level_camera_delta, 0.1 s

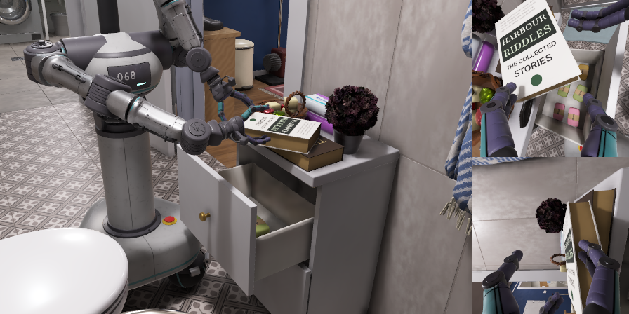R 73 375 954, 91 -4 41, 4 100 0, 65, tips 0 -38 96, 8 38 97, -8 38 97. L 15 396 1057, 59 78 -19, -68 37 -63, 77, tips 0 44 96, 8 -44 97, -8 -44 97. Camera 750, 1 44 90, 100 -1 0

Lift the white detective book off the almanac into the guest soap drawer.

R500500500500500500501t500499500i500500500m500500500 L500505501508504485500t500500500i500501501m500500500
